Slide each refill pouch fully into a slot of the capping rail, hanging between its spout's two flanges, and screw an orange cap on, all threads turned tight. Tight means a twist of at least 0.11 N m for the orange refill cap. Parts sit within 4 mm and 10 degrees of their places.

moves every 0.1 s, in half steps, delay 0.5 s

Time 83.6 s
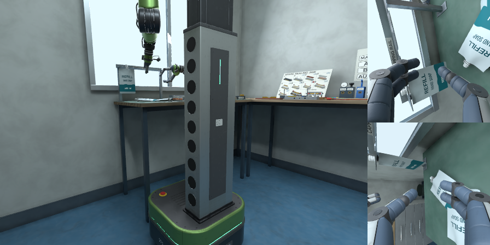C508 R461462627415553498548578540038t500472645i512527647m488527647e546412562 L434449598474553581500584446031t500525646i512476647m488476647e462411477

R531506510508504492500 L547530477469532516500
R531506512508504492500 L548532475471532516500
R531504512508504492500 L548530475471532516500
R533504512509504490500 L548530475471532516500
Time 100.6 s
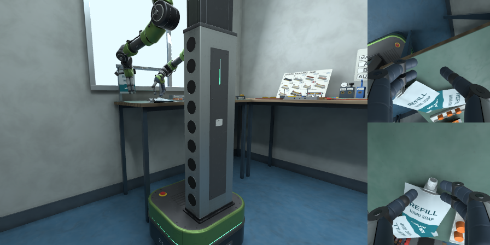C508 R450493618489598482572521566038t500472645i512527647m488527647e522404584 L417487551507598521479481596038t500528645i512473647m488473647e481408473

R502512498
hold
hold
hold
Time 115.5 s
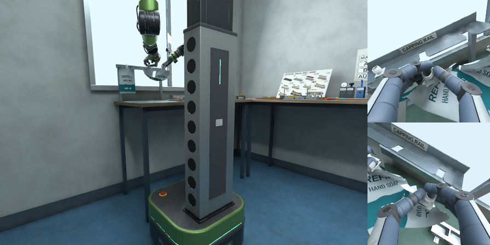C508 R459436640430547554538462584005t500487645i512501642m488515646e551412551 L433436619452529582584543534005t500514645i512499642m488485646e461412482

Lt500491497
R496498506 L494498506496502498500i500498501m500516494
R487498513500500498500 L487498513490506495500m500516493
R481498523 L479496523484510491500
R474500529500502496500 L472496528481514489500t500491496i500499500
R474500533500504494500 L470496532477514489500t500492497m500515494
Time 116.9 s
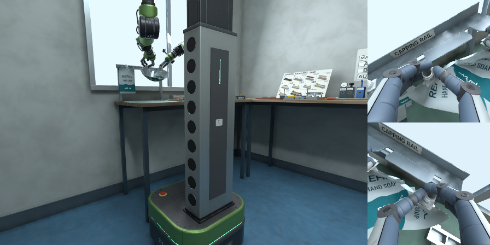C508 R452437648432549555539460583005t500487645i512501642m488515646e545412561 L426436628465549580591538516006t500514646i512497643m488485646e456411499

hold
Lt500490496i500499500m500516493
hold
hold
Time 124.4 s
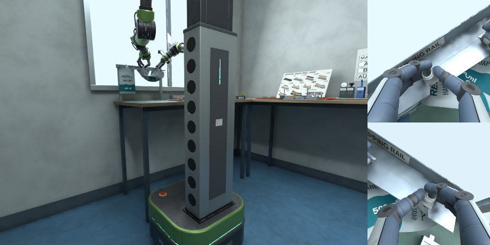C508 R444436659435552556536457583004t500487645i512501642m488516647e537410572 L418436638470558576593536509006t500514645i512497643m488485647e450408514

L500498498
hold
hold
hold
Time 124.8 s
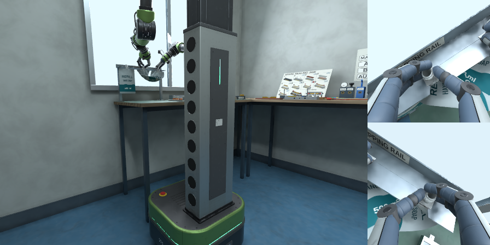C508 R444436659435552556536457583004t500487645i512501642m488516647e537410572 L418436638470558576593536509006t500514645i512497643m488485647e450408514

hold
hold
hold
hold
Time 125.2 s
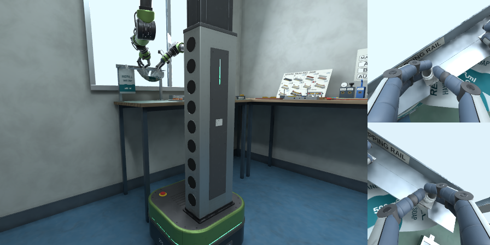C508 R444436659435552556536457583004t500487645i512501642m488516646e537410572 L418436638470558576593536509006t500514645i512497643m488485647e450408514

hold
hold
Rt500507498m500488496 Lt500493498m500512496
Rt500502499m500496499 Lt500498499m500504499
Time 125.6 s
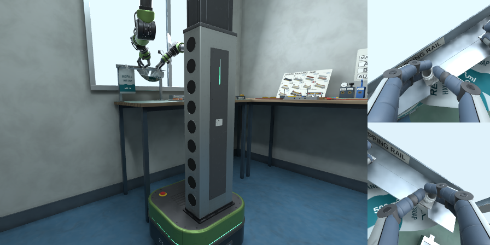C508 R444436659435552556536457583004t500487645i512501642m488516646e537410572 L418436638470558576593536509006t500514645i512497643m488485647e450408514

Rt500499500i500501500m500501500 Lt500501500i500499500m500499500
Rt500498500i500503500m500502500 Lt500502500i500497500m500498500
Rt500497500i500504501m500503500 Lt500503500i500496501m500497500
Rt500496500i500507501m500504500 Lt500504500i500494501m500496500
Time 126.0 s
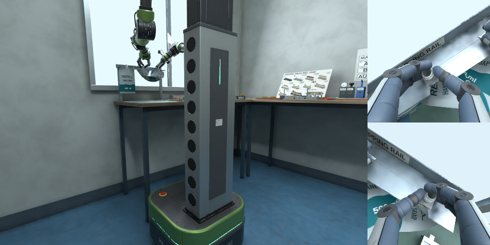C508 R444436659435552556536457583005t500487645i512501642m488516647e537410572 L418436638470558576593536509006t500514645i512497643m488485647e450408514

Rt500489500i500516503m500509500 Lt500510499i500485502m500492499
Rt500489500i500517504m500505500 Lt500507500i500485503m500494500
Rt500489500i500514503 Li500487502m500496500
Rt500491501i500508502
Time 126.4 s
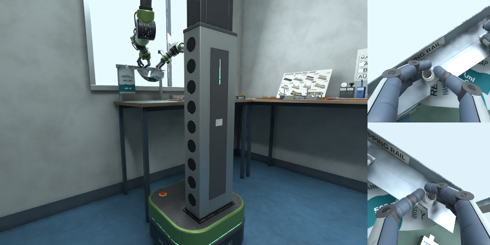C508 R444436659435551556536457583009t500484645i512503642m488518647e537410572 L418436638470558576593536509011t500517646i512495643m488483647e450408514

R502500496t500492501i500504501 L502498498i500496501
R502494494i500503501 L502490496
R504484492 L504480494
R509468486502498498500t500495501i500501500 L509466488
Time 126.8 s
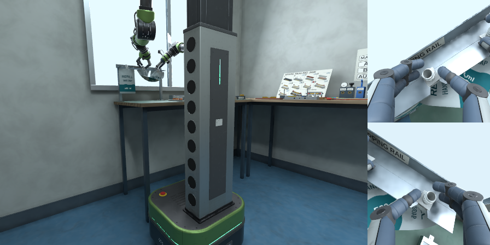C508 R444436659435551556536457582028t500476644i512519646m488524647e537410572 L418436638470558576593536509029t500525646i512480646m488477647e450408514

R511458483506496498500t500500501 L511458483
R513460481514492495500t500505500 L511460481502502502500
R513472481523486491500 L509470480502502504500
R513484479531480488500t500504500 L505480480
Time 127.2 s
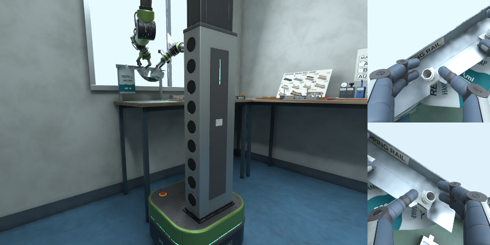C508 R444435658435552556536457583036t500471645i512523647m488524647e537410572 L418435638470558576593536509032t500525646i512477647m488476647e450408514

R515492477535478484500t500502500 L503488478502500504500
R517498475537476482500 L501494474502498504500
R520506473535476480500 L500496470502498506500
R522510471533474478500 L500500466
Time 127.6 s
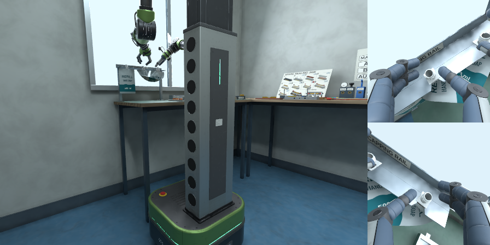C508 R446429656434549556532450581034t500473646i512524647m488524647e538410570 L420428635470557576592537508032t500525646i512476647m488476647e451408512

R524518469531474476500 L498502462500500504500
R524522469531472476500 L496506462498498504500
R524528469530472474500 L496508462498498506500
R524530469528472474500 L494512462496496506500
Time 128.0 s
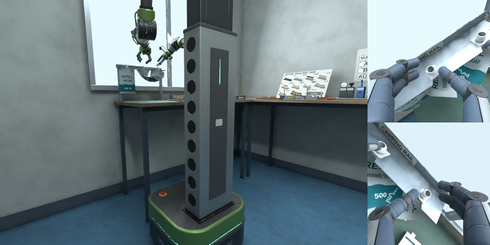C508 R449428652431544557515432572032t500474646i512524647m488524647e541411565 L420427632468556577591540509032t500525646i512476647m488476647e452409509

R526534469526472471500 L494514460
R526538469524470471500 L494514458496496504500
R526538471522470469500 L494514458496496504500
R526540471520470469500 L494514458496496504500
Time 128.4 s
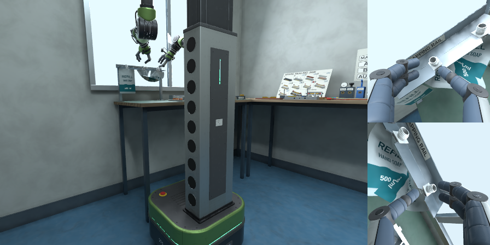C508 R453432647428544553493419558032t500474646i512524647m488524647e544412561 L420428625466555576590542510032t500525646i512476647m488476647e454411504

R526540471520470469500 L492516457494496504500
R526542469518468469500 L492516457494496504500
R526544469518468469500 L492518457494496504500
R526542471516466469500 L494516458496496506500
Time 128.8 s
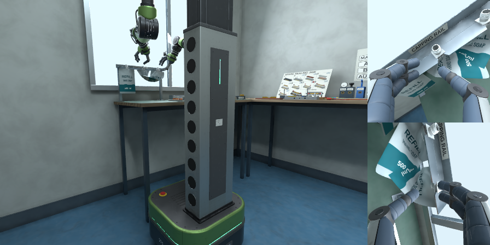C508 R457439642427549547470415543032t500474646i512524647m488524647e547412557 L418430619463556574589545510032t500525646i512476647m488476647e456411498

R526542471514466469500 L494516458496496506500
R526542471512466469500 L494516458494496504500
R526542471512466469500 L492518457494496504500
R526542471512466469500 L492516457494496504500
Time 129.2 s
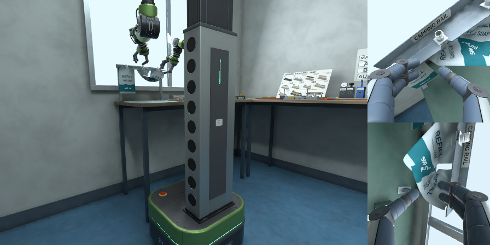C508 R461446637429558540448419525032t500474646i512524647m488524647e548412555 L417433611460558571588547511032t500525646i512476647m488476647e458412493

R526542471510466469500 L492516457494496504500
R526542471510466469500 L494516458494494504500
R526540473508466470500 L494516460494494504500
R526538473508464470500 L494518460494494504500
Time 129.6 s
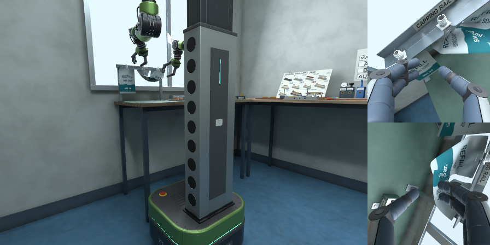C508 R465454632433568530430429506032t500474646i512524647m488524647e550412554 L416436604457559568586549511032t500525646i512476647m488476647e461412488

R525538475506464470500 L494516460494496504500
R523538475506464468500 L494516460492496504500
R523538475506464468500 L494516460492496504500
R523536475504464468500 L494516460492496502500
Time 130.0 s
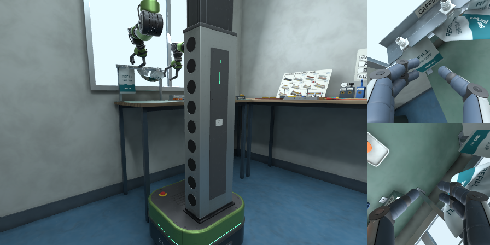C508 R470462627442578522419443487032t500474646i512524647m488524647e551412553 L414440597454561565585552512032t500525646i512476647m488476647e463412483

R523536477504464470500 L494516460494496502500
R521536477502464470500 L494514460494494502500
R519536479502462470500 L496516460494494504500
R519534479502462470500 L496516460494494504500
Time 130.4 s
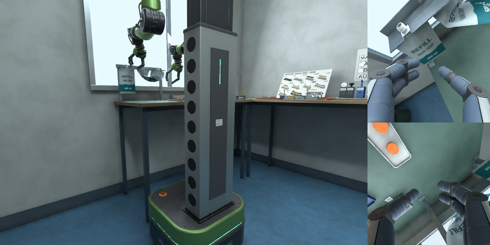C508 R474469623453587513415459467032t500474646i512524647m488524647e551412553 L413443591451562561583554511032t500525646i512476647m488476647e465411479

R517534481502462470500 L494514460494496504500
R517532483502464470500 L494514460492496504500
R513532485502464470500 L494514462492496504500
R511530489502464472500 L496514464492496504500
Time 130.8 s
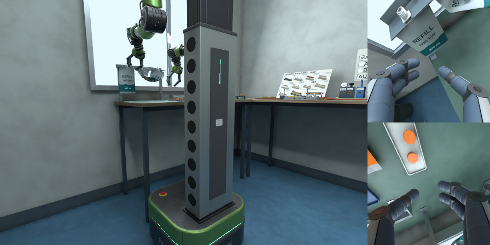C508 R478475619468595505418475448032t500474646i512524647m488524647e550412554 L412446584449564557583555512032t500525646i512476647m488476647e468410475

R507530490501466474500 L498512466494496502500
R504530492501472480500 L498510472496496502500
R504532494501480484500 L499506478496496502500
R502534496500488492500 L501504486
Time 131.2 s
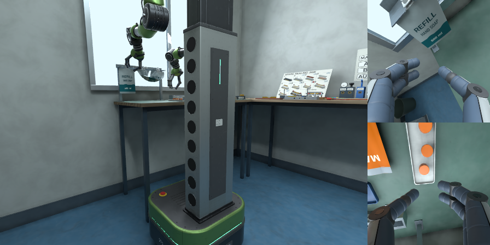C508 R481481616485599501429490431032t500474646i512524647m488524647e548412556 L410448577446565553581558511032t500525646i512476647m488476647e470410472

R502534498
R502524498
hold
hold
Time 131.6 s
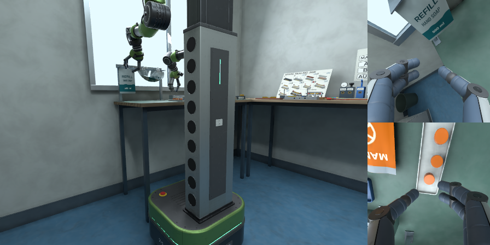C508 R482487615498600500442499419032t500474646i512524647m488524647e545412557 L409450572444566550580559511032t500525646i512476647m488476647e472409469

hold
R502514498t500499500i500501500m500501500
R500530498
R500538498
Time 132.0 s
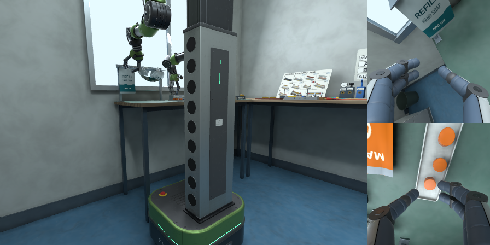C508 R483492615500600500444500417032t500475646i512524647m488524647e544412558 L410451571444567549580559511032t500525646i512476647m488476647e472409469

R500536498i500501500
R502530498
R502524498
hold
hold
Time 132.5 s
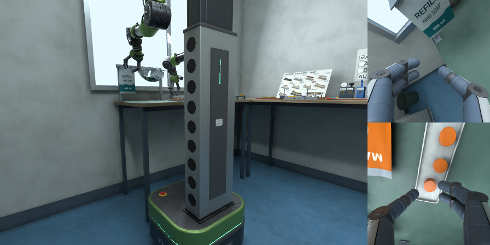C508 R483495614500600500443500418034t500474646i512524647m488525647e543412559 L410451571444567549580559511032t500525646i512476647m488476647e472409469

hold
hold
hold
R502504500t500505500i500495500m500494500
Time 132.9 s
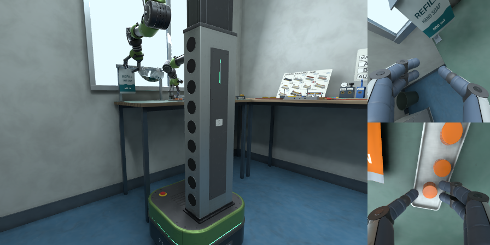C508 R483500614500600500443500418034t500474646i512525647m488525647e542412559 L410451571444567549580559511032t500525646i512476647m488476647e472409469

R502506500
Rt500505500i500495500m500494500
Rt500505500i500495500m500494500
Rt500505500i500495500
Rt500505500i500495500m500496499
Rt500501500i500499500m500498499
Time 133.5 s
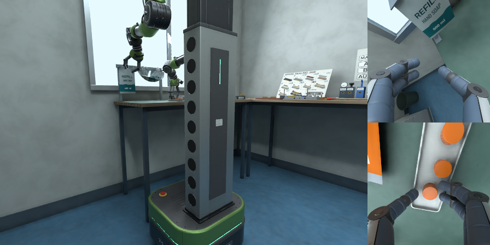C508 R483500615500600500443500418031t500475646i512523647m488523647e542411560 L410451571444567549580559511032t500525646i512476647m488476647e472409469

Rt500506498i500496499m500494498
R500496496t500512496i500493497m500490497
R500482496t500516494i500490496m500488496
R502462498
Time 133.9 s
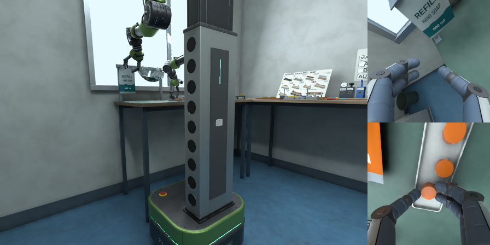C508 R483500615500600501443501418022t500478646i512517647m488517647e541411560 L410451571444567549580559511032t500525646i512476647m488476647e472409469

R500446500i500490496m500486495
R496430506494492498500
R487416513488484495500
R474402527484474497500
